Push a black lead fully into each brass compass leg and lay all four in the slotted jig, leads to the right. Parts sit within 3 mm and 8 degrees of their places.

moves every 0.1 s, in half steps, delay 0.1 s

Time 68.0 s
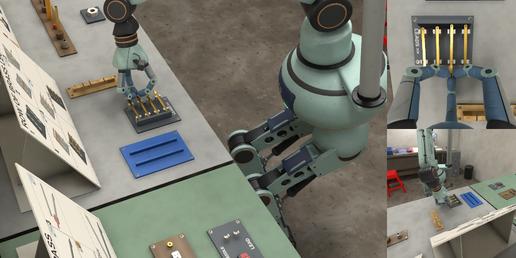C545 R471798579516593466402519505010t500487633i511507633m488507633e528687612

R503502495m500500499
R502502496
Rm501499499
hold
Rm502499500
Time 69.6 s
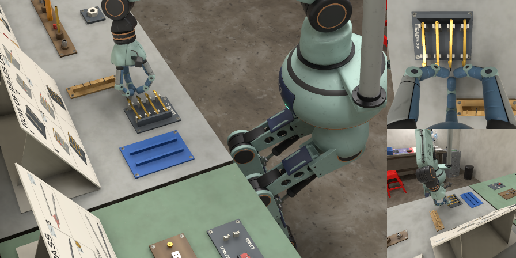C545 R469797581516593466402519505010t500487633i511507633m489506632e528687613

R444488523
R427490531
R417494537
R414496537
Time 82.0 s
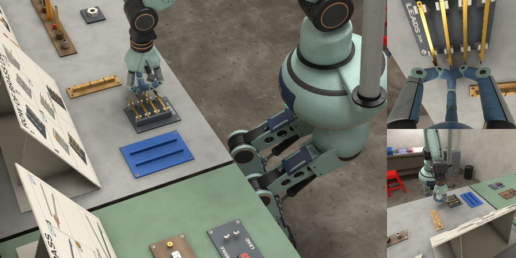C545 R475799587500600500402500521000t500494632i506502632m495503632e537679607

hold
R500500497
hold
hold
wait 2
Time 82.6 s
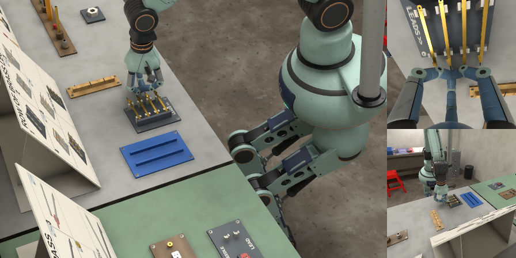C545 R475799586500600500402500521000t500494632i506502632m495503632e537679607

hold
R500502500
R502502499
R502500496
R502500493
R502500493
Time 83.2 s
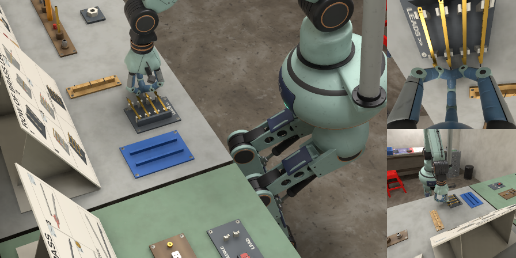C545 R475799586500600500402500521000t500494632i506502632m495503632e537679607

hold
hold
hold
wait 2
R502500499
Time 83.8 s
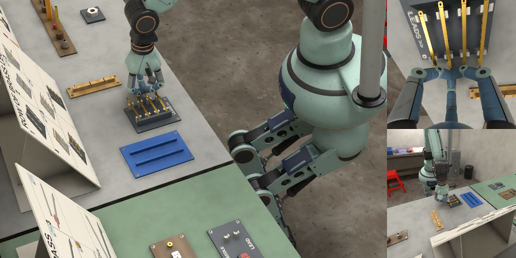C545 R475799585500600500402500521000t500494632i506502632m495503632e537679606

R503498497
R503498495
hold
R500500497t500509492i487494488m514492487
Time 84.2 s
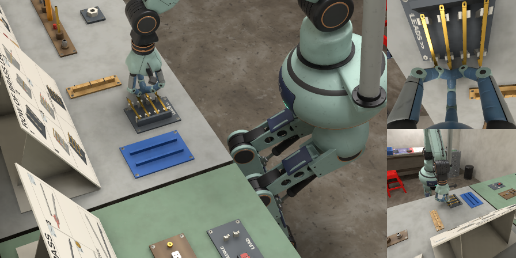C545 R476799584500600500402500521000t500495632i506502632m495503632e537679606

Rt500500497i497500496m503498495
Rt500493500i505504500m495503500
Rt500493501i506505501m494503501
hold
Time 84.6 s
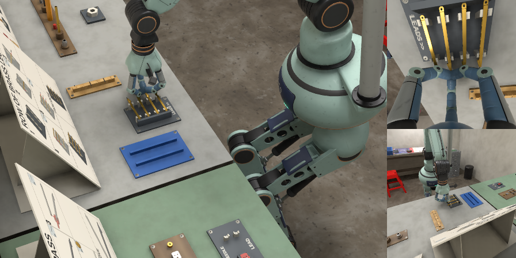C545 R476799584500600500402500521002t500491631i507503631m492505632e537679606

hold
hold
hold
R501500502493498498500
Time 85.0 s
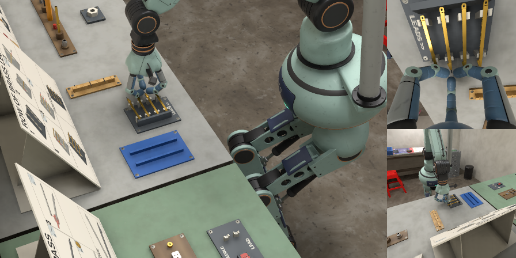C545 R476799584500600500402500521010t500487633i511506632m489506633e537679606

R501498502487496493500
R500498503478494489500
R500500503471490487500
R498500504470488488500
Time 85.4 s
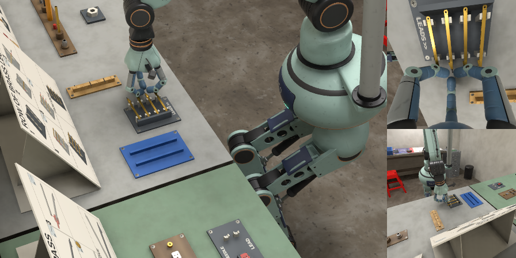C545 R476798584506599488402508516010t500487633i511506632m489506633e536679608

R498500501470490488500
R499500498474492490500
R500500497481494492500
R503500495489496496500
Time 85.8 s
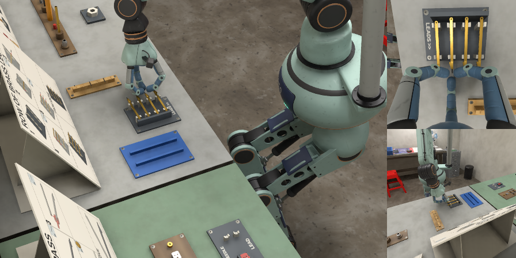C545 R476798584515594469402518506010t500487633i511506632m489506633e532682613

R504500492
R504500492
R504500492
R505500493
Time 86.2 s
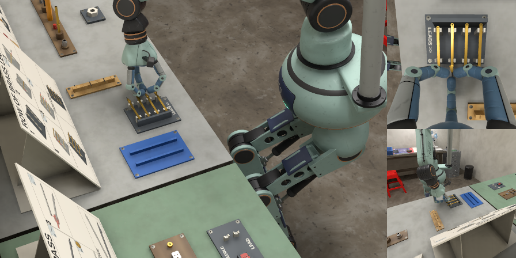C545 R477798582516593466402519505010t500487633i511506632m489506633e531683613

R503500495
R503500495
R502500496m501500499
R502500496
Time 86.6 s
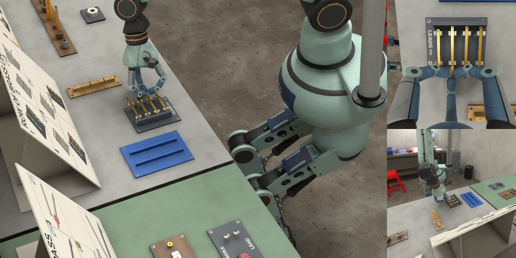C545 R477798581516593466402519505011t500487633i511506632m487507633e532683613

hold
Rm503499499
hold
Rm504498499
hold
R500502500m505498498
R498502504
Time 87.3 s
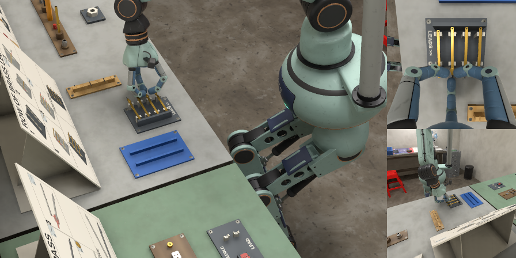C545 R477798581516593466402519505012t500487633i511506632m487507633e532683613

R496502508
R496502511
R494500512m501500500
R495494507m498501501
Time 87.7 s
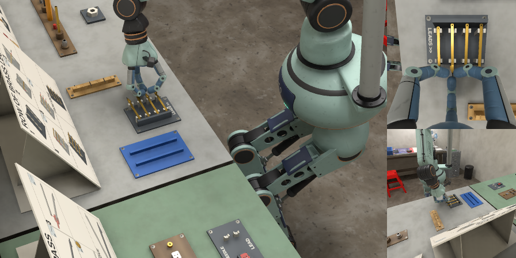C545 R477798582516593466402519505009t500487633i511506632m491506632e531683613

R495490504501498502500
R490486503505492506500
R484484505509484511500
R474486509517472517500
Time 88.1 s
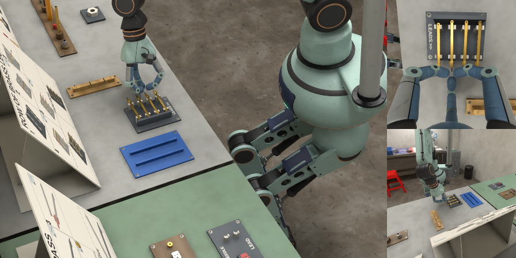C545 R475796584515593468401517502010t500487633i511506632m489507632e532682614

R465490511522462521500
R459494513526456523500
R455496514529452523500
R455498514532450520500
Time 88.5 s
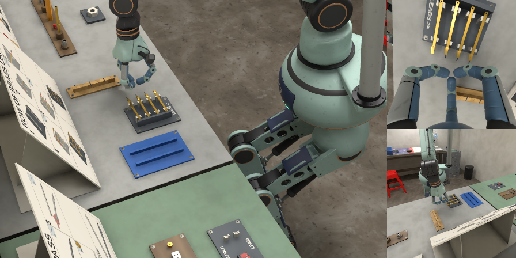C545 R468794587507599486403504477010t500487633i511506633m489507632e533682611

R455498514534448516500
R455498514536448512500
R455500514537450511500
R457502514535456508500
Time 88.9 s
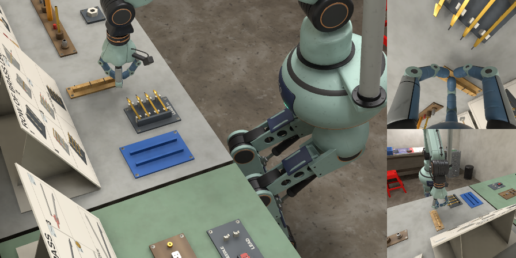C545 R457793591496599511418503442010t500487633i511506633m489507632e531685606

R463506512532462505500
R472512510525470503500
R482514507517480502500
R491512502511490501500
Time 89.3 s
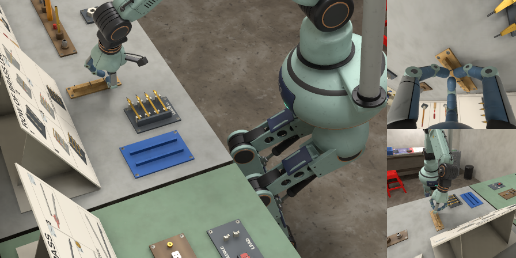C545 R449795594486594530438515423010t500487633i511506633m489507632e527690601

R497510500
hold
R501502502
hold
